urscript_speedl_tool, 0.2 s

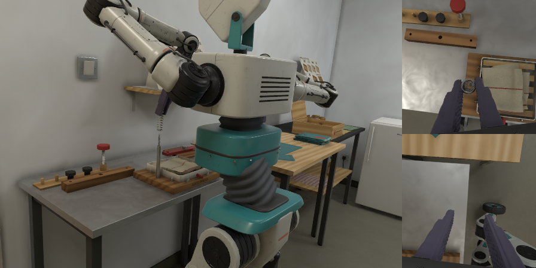R 277 212 1405, 0 100 0, 72 0 -70, 50. L -132 165 1110, -31 94 15, 43 0 90, 21. Base. Camera 450, 2 21 98, 100 -7 0

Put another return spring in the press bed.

speedl(in_tool([0.000, 0.000, 0.000, 0.00, 0.00, 0.00]), a=5) # right
rq_move(156) # right
speedl(in_tool([-0.036, -0.001, 0.099, 0.00, 0.00, 0.00]), a=5) # left
rq_move(255) # left
set_base([0.000, 0.000, 0.00])
